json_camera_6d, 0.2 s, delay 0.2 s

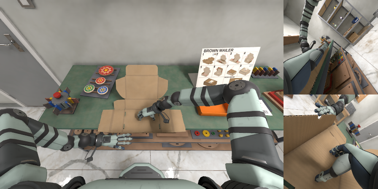R 31 158 710, -3 62 78, -100 -3 -2, 77, tips 14 -8 104, 17 80 106, 4 82 104, -10 84 102. L -121 292 639, 51 50 70, -86 38 35, 23, tips 47 -87 63, 23 -118 85, 4 -129 85, -21 -122 81. Base. Head 0 52. Camera 1470, 0 -61 -79
{"right": {"position": [0.031, 0.158, 0.710], "rotation": [-0.012, 0.784, -0.620, -0.999, -0.028, -0.016], "gripper": 0.077, "thumb": [0.014, -0.008, 0.104], "index": [0.017, 0.080, 0.106], "middle": [0.004, 0.082, 0.104], "ring": [-0.010, 0.084, 0.102]}, "left": {"position": [-0.121, 0.292, 0.639], "rotation": [0.092, 0.778, -0.621, -0.858, 0.379, 0.348], "gripper": 0.023, "thumb": [0.047, -0.087, 0.063], "index": [0.023, -0.118, 0.085], "middle": [0.004, -0.129, 0.085], "ring": [-0.021, -0.122, 0.081]}, "base": [0.000, 0.000, 0.000], "head": [0.001, 0.909]}

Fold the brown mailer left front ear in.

{"right": {"position": [0.035, 0.168, 0.721], "rotation": [-0.011, 0.777, -0.629, -0.999, -0.029, -0.019], "gripper": 0.062, "thumb": [0.013, -0.001, 0.105], "index": [0.017, 0.082, 0.106], "middle": [0.003, 0.082, 0.105], "ring": [-0.010, 0.084, 0.102]}, "left": {"position": [-0.171, 0.314, 0.607], "rotation": [-0.002, 0.779, -0.626, -0.897, 0.275, 0.345], "gripper": 0.023, "thumb": [0.047, -0.087, 0.063], "index": [0.023, -0.120, 0.081], "middle": [0.004, -0.128, 0.086], "ring": [-0.016, -0.121, 0.082]}, "base": [0.000, 0.000, 0.000], "head": [0.002, 0.907]}
